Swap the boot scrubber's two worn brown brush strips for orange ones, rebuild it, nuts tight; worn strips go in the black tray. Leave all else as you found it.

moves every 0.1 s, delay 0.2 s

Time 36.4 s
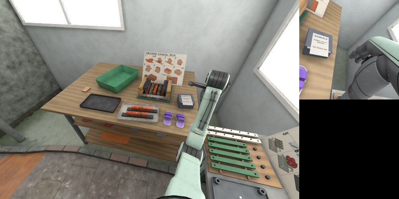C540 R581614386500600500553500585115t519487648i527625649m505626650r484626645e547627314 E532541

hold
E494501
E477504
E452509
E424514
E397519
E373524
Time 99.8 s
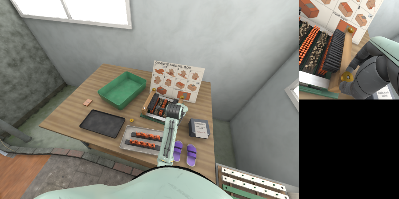C547 R548667372503600504556495583011t520534648i521577650m508553579r487550570e516658272 E528548

Rm500501498r499502499
hold
R500500500500496500500t501521493i503480493
R500500500500489500500t501522493i503479493
R500500500501489500500i504478493
Rt501522493
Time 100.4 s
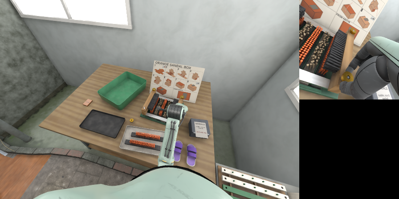C547 R548667372502600504551495586011t520535648i521576650m508554576r486552568e517659272 E528548

R500500500500499500500
hold
hold
R500500500499484501500
R500500500498469501500
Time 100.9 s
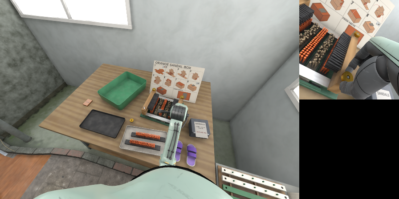C547 R548667372502600505544495590011t520535648i521576650m508554576r486552568e517659271 E528548

R501500500499464501500t503525492i504475491
R500500500500463501500t503528490i504472489
R500500500500461500500t503531489i504470488
R500500501500460500500
R501500501500459501500
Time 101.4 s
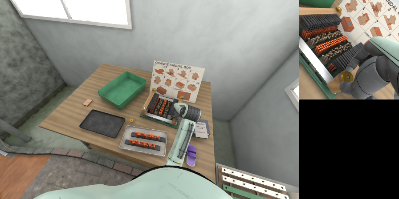C547 R548667372499600503487496599011t520535648i521576650m508554576r486552568e525656277 E528548

R501500501500461501500
R500499501500476500500
R500499500499492500500
hold
Rt500528490i505473489
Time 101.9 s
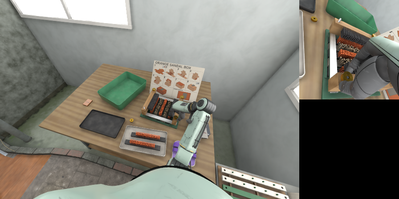C547 R548667372497600503433496574011t522535648i521576650m508554576r486552568e534651286 E528548

Rt500519494i503482494r500500499
R498499501499500499500t500506498i501494498r500500499
R497499502498500498500t500499500i499500500r500500501
R497499503498500498500i500501500r500500501
R498499505499501499500t500501500
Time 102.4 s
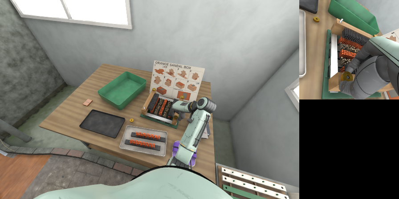C547 R548667372498600502432497573012t521534649i521576650m508554576r486552567e534650287 E528548

R503499513500508500500t500502499i500502500
R507500523500515500500t500502499i500504500
R501500529500518500500t499503499i499504500
R491500528500518500500
R480500515500519499500t502506499
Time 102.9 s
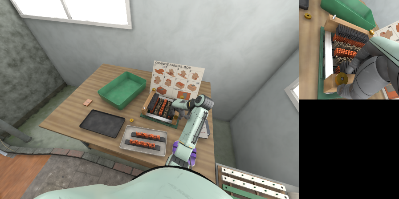C547 R549667378499600500441500581022t522525649i521578650m508554576r486552568e534649290 E528548

R474499500501519499500t503505499
R484499484501519499500t502502499
R498500475501519500500t500499500i500501500m500499505r500498504
R511501476500519500500m500498508r501497507
R519501483500518500500t498498501i500501500m500499510r501497508
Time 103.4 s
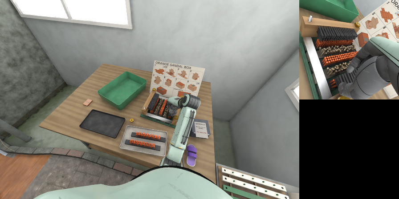C547 R541667380500600500476500597017t522532648i520581650m508554576r486552568e525654282 E528548

R524500493500518500500
R526500502499518500500t495499500m500500503r500500503
R523500513499518499500t495502500m500500501
R516501520500518499500t495504499
R502500523500517499500t498506499
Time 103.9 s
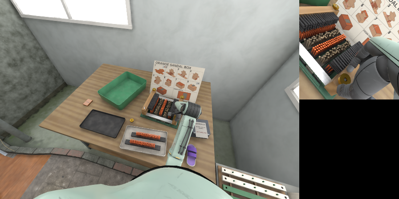C547 R551667375499600500508500600023t522525649i520582650m508552586r487549576e524656278 E528548

R490500520500516499500t501507499
R480499510500510499500
R474500499500504500500t508503501
R479501487t508497502
R489502479t506493502
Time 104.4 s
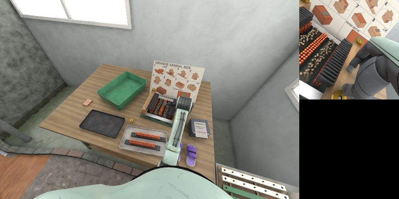C547 R550667383500600500537500593011t515537647i520582650m508552586r487549577e520655283 E528548

R502502478t502490502
R512501481t499490501
R520501490t496492501
R523501501t494496500
R519501512t494500500
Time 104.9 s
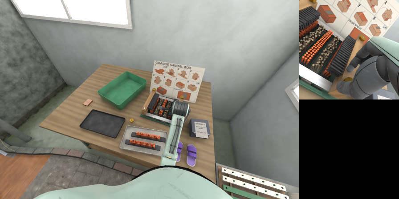C547 R549667374500600500538500593020t526528649i520582650m508552586r487549577e520657276 E528548

R511501520t497503499
R498500524t500505499
R486500521t502505499
R477500510t505504500
R473501498t506499501
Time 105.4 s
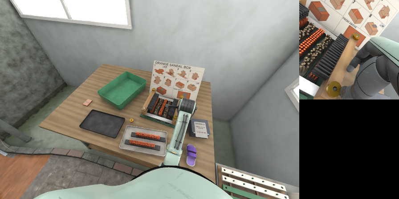C547 R555667380499600500537501593022t515526648i520582650m508552586r487549577e523654282 E528548

R479501486t505495502
R490501479t502493502
R503500479t500495501
R512501482t499496500
R519501491t498498500
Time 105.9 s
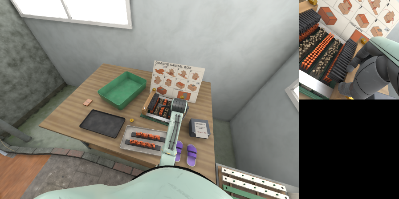C547 R546667377500600500537500593018t522530649i520582650m508552586r487549577e519657277 E528548

R522501501t498501500
R518500512t498502499
R510500520t499505499
R498500523t501505499
R486499521t503505500
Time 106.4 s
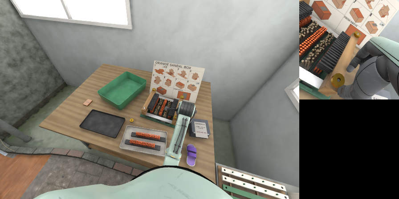C547 R555667376499600500537500593023t519525649i520582650m508552586r487549577e522656279 E528548

R477500510t504502500
R475500498t504499501
R480501486t503496501
R490500479t501495501
R502500479t500495501
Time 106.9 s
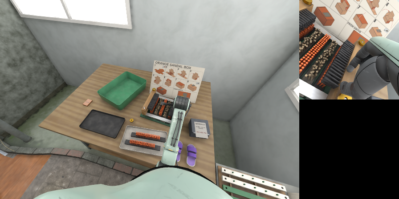C547 R548667383500600499537501593014t521535648i520582650m508552586r487549577e521654283 E528548

R512500482t498496500
R519501491t498498500
R522501501t498500500
R518500512t498503500
R511500520t499504499
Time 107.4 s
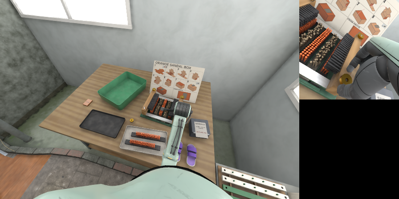C547 R551667374500600500537500593023t521525649i520582650m508552586r487549577e521657277 E528548

R499500523t501506499
R487500521t504506499
R478500511
R474500499t506499501
R480500487t504496501
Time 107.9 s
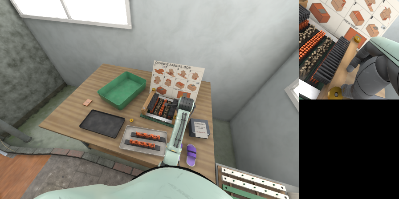C547 R553667382499600499537501593015t516533648i520582650m508552586r487549577e522654284 E528548

R490500479t501495501
R502500479t499496501m500500501
R510501481
R507500487t497499500
R502500492t497501500
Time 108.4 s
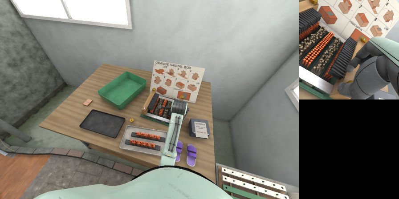C547 R547667375500600500537500593020t523528649i520582650m508552586r487549577e519657276 E528548

R499499497m500501502r500499501
Rt499501500r500499502
Rm500501502
hold
Rt500503499i500499500m500500501r500500501
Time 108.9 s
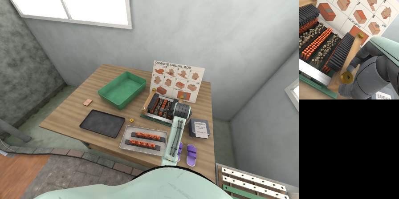C547 R548667372500600500537500593019t519529649i520582650m508552588r487548578e519657275 E528548

R500500500t500506499i500496500
Rt500506500
Ri500496500
Rt500499500i500496500
Rt500500499i500499500
Rt501506498i501494498m500500499r500500499
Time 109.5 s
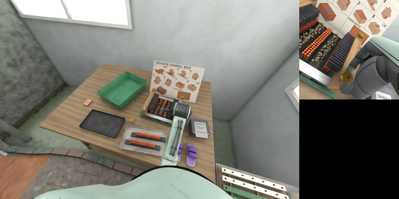C547 R548667372500600500537500593013t520534649i520579650m508552589r487548580e519657275 E528548

Rt501513497i502490497m500500496r500500496
Rt501516496i502486496
Rm500500496r500500496
R500500500500498500500m500500496r500500497
R500499500500488500500t502514497m500500496r500500497
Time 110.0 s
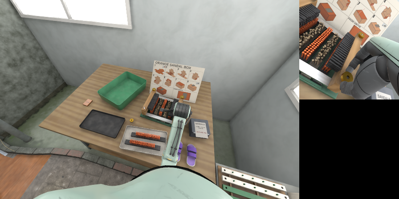C547 R548667372500600500537500593010t519535648i521577650m508553586r487548577e519657275 E528548

R501498500500477500500m500500496r500500497
R501498500500472500500m500500496r500501497
R501498500500473500500
R501496500500484501500t502514496m500500497r500501497
R499492500
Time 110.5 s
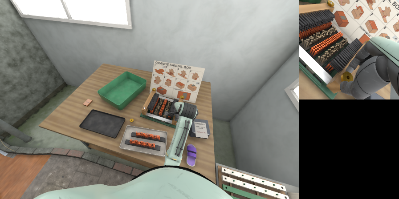C547 R548666372500600500509500600010t519535648i521577650m508553580r487548572e522657276 E528548

R496486501500499500500m500501498r500501497
R490482503
R471487509
R452495515m500501499r500502499
R442500518500499500500
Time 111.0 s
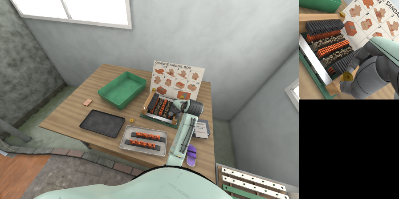C547 R546661373500600500494500600011t520536648i521577650m508553577r487550568e525655280 E528548

R440500519
R441500519
R441500518500499501500
R441500518500498501500
R441500519
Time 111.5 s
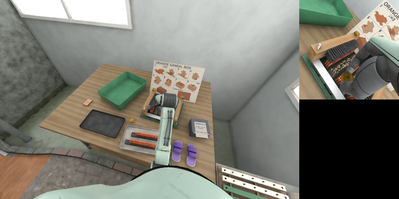C547 R516659382500600499493501600011t520536648i521577650m508554576r487552567e514654285 E528548

R441501519501499500500
R443505518
R452519515501499501500
R465534511
R481546505
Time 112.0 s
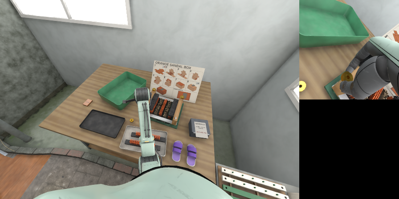C547 R483661392501600499491501600011t520536648i521577650m508554576r487552567e502651292 E528548

R494551501
R500547500
R502538499
R502526500
R502517499
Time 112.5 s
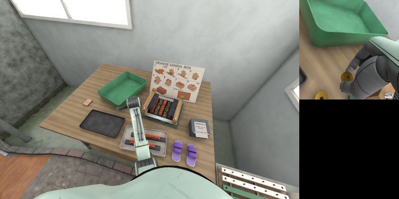C547 R472684395500600499490501600011t520536648i521577650m508554576r487552567e500653287 E528548

R501507499
R501502500
hold
hold
Rt501510497i501490497
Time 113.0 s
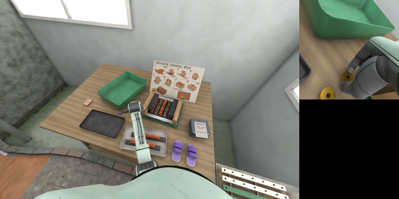C547 R473692395499600500490500600011t520536648i521577650m508554576r487552567e501654284 E528548

Rt500503499i500497499
Rt500499500i500501500
hold
Ri500501500
Rt500499500i500501500
Rt500497500i499503500
Rt500493500i499506500m500499504r500498504
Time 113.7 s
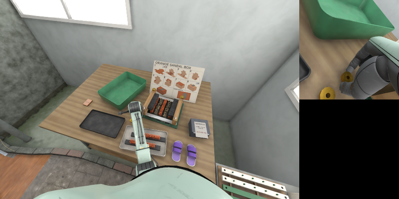C547 R473692395500600500490500600014t520534648i521579650m508554576r487552567e501654284 E528548

Rt500493500i499508500m500498508r500497507
Rt500496500i499507500m500498509r500497509
R500498500i499505500m500499509r500498507
R500488500r500500506
R500476500i500499500
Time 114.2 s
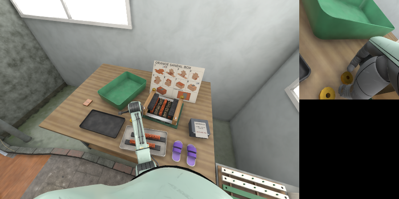C547 R473692395500600500490500600024t519527648i519587650m508552584r487549575e501654284 E528548

R500461501i500496500m499501502r500500502
R503451501500501500500
R512448503499504500500
R523451506499509500500m500500501
R537464510499514500500i500499500
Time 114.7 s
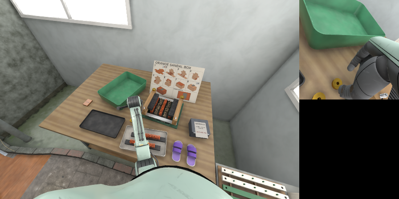C547 R474673395499600501492499600023t519527648i520586650m508553589r487548579e500651291 E528548

R548478513499518500500
R554490515499521499500
R555497515500522499500
R556500515500522499500
R556500515500522499500
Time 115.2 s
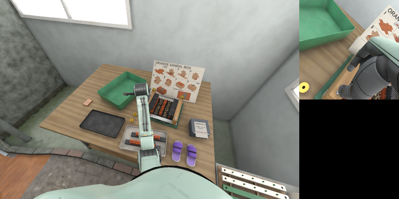C547 R494659401499600500519501598023t519527648i520585650m508552589r487548579e503647299 E528548

R556501515500522499500
R556501515500522499500
R556501515500522499500
R556500515501522499500
R556500515501522499500
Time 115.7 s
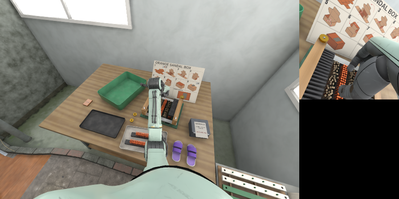C547 R528659410499600499561501579023t519527648i520585650m508552589r487548579e512641309 E528548

R555501514500522499500
R553501514500521499500
R549500514501519499500
R537500510501515499500
R524501506500510499500
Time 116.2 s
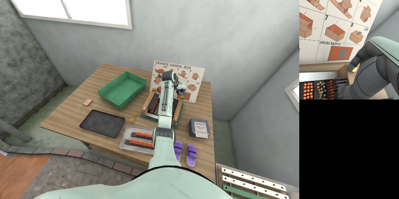C547 R558660418499600499587502549023t519527648i520585650m508552589r487548579e522628321 E528548

R511501503
R503500501
hold
hold
R500509500501501499500
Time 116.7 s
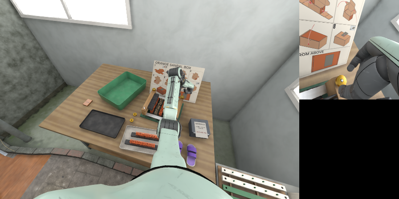C547 R567660421499600499593501537023t519527648i520585650m508552589r487548579e525624324 E528548

R500516500501501498500
R500518499501500497500
R500514500501500497500
R500508500501500498500
hold
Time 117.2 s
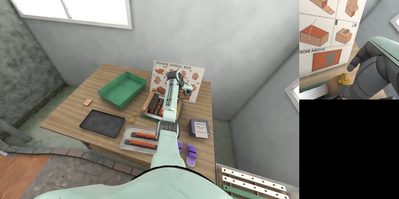C547 R567666421503600501593497537023t519527648i520585650m508552589r487548579e524627322 E528548

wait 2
Rt500503500i500497500
Rt500504500i500496500
Rt500504500
Rt500504500i500496500
Rt500504500i501496500
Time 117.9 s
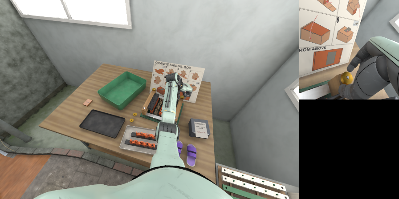C547 R567667421504600501593496537020t519529648i520583650m508552589r487548579e523628322 E528548

Ri501496500
Rt500499500i500496500
Rt500504499i500496499
Rt501517495i502484495m500500497r500500497
Rt502520495i503483495m500500496r500500496
R499500499500497500500
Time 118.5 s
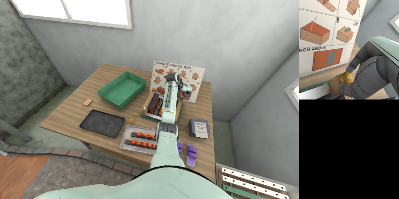C547 R567667421504600502593496537014t520533648i520578650m508552590r487548579e523628322 E528548

R500500499500491500500i503483495m500500496r500500497
R501500500500486500500t501514496i502485496m500500496r500500497
R501500500500481500500t500513496i501486496m500500496r500500497
R500500500500483500500t501517495i502483495m500500496r500501497
Rt501521494i503480494m500500496r500501497
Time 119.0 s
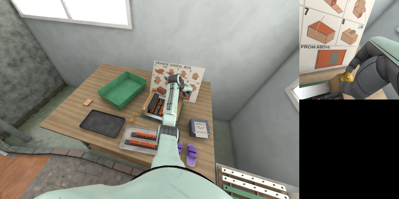C547 R567667421503600502583496555011t520535648i521577650m508553582r487548573e525632318 E528548

R500500499501498500500t501519494i503481494r500501497
Rt500514496i502487496m500500497r500501497
R500500500500500500500m500501497
R501500500500492500500t500518495i503481494r500501498
R501500500500478500500t500513497i502486496m500501498r500501498
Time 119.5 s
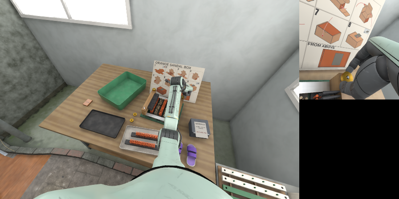C547 R567667421503600503579496561011t521535648i521578650m508553578r487550569e525633316 E528548

R501500500500469500500t500517495i503483495r500502499
R501500500500467500500t500520494i503480494
R501500500500466500500t500524492i504477492
R501500500500466500500t501527491i504474490
R501500500500466500500t501530489i505471488
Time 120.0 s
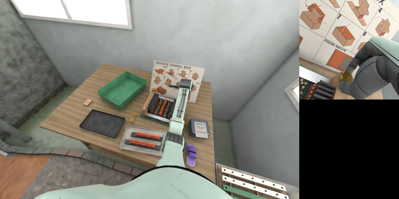C547 R567667421502600503537497593012t521535648i521577650m508554575r487552567e532635311 E528548

R501500500501466501500t501531489i505470488
R501500500501466501500t501531488
R502500500500466500500
R502500500500474500500
R502500501501488501500
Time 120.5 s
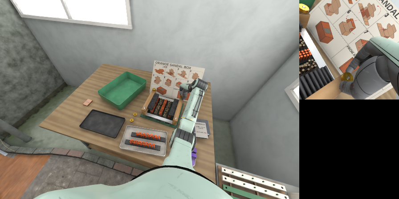C547 R567667421500600503474497596010t521536648i521576649m508554575r487552567e543628315 E528548

hold
R501500501500499500500
hold
hold
R501499502498500499500t500516495i502484495
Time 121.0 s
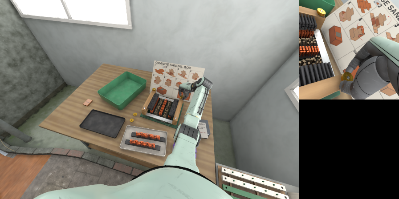C547 R567667421499600504463496593010t521536648i521576649m508554575r487552567e545625317 E528548

R500499504497500499500t500501500i500499500
R500499505t500499500i500501500
R501499506499502500500
R507499512500508500500t500502499i500502500
R513499519500514500500t499503499i500502500
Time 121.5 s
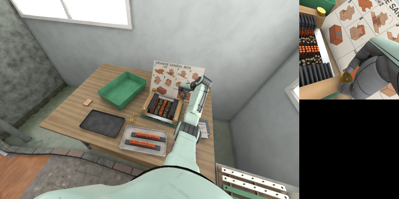C547 R567667422500600500464500593016t522530649i521577649m508554575r487552567e545622319 E528548

R510500526500516499500t499504499i500503500
R500500530500517499500t500506498i500501500
R485499522501517500500
R475499509501517499500t501502499i499500500m500499502r500499502
R480500492501517499500t499498501i499502500m500499507r500498506
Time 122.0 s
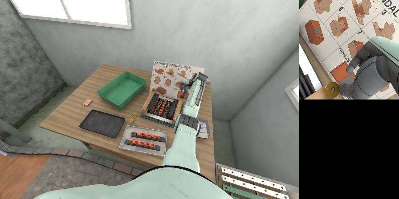C547 R570667433500600499489501599016t520532648i521580649m508554575r487552567e544616324 E528548

R490500479501517500500t499497501m500499510
R502501474500517500500i499502500m500499510r500499506
R512501476499517500500t499496501m500500506r500499506
R521501483499517500500t497495501r500498505
R527500492500516500500t495496501r500499503
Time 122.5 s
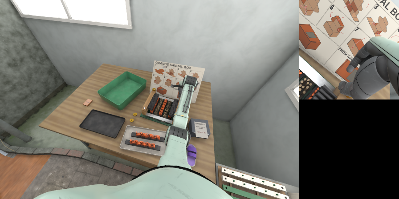C547 R564667426500600501522499598015t523533648i520582649m508552586r487550574e535630317 E528548

R526500504500510500500t494499500m500500501
R520500516t495503500
R507500522t497505499
R493500523t500505500
R481500516500500499500t502504500
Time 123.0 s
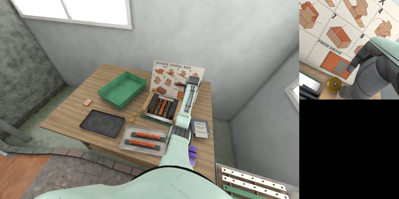C547 R575667427500600501540499592022t517526649i520582649m508552588r487549578e537629317 E528548

R474500506t505503500
R476501493t507499501
R482502482t506495501
R495502477t503491502
R507501477t500490501
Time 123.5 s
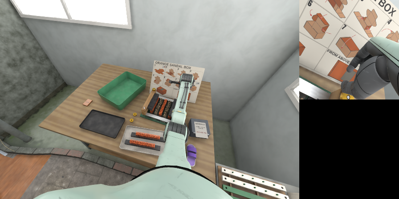C547 R565667429501600501540499592011t521537648i520582649m508552588r487549578e532629318 E528548

R517501484t498491501
R524501494t495494500
R523501506t494498500
R518500515t494503499
R506500521t497507499
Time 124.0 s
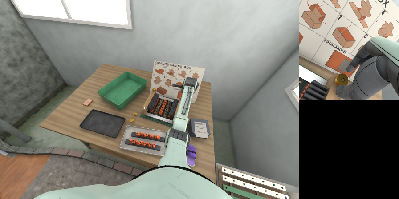C547 R572667423501600501540499592026t522522649i520582649m508552588r487549578e534632315 E528548

R492500523t500508499
R480500516t502507499
R474500505t505505500
R476500492t507500501
R483502481t507496502
